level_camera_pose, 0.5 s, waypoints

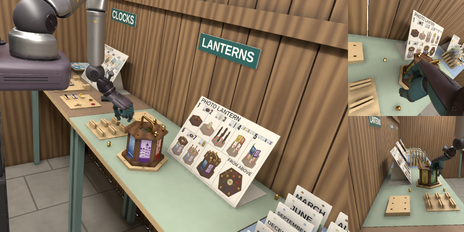R -142 518 1176, 8 99 14, 99 -6 -16, 17, tips 15 24 124, 15 70 126, 6 43 74, -10 40 66, -22 39 60. Base. Camera 646, 6 37 93, 99 -16 0
R464630544508599514599494484017t500500500i500500500m500500500r500500500l500500500 B500500500

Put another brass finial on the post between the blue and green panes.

R452648535506600500599494489017r500500499
